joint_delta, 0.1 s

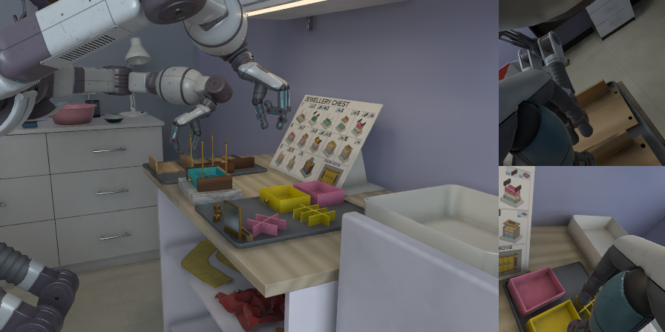R joints 151 22 -109 103 75 -94 114, 775 -12 223, 3 -3 -100, 79 -60 5, 11, tips 22 36 153, 23 80 155, 9 54 92. L joints 117 71 -85 105 119 -111 -122, 543 420 72, -5 -2 -100, 95 32 -5, 20, tips 21 -38 153, 34 -78 154, 9 -78 154. Torso joints 289. Base. Camera 529 -1208 388, 15 96 -23, 99 -15 0

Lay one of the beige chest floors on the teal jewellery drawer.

R485508486429474539435501t500500500i500500500m500500500 L499500500499500500500501t500501500i500500500m500500500 T501 B500500500
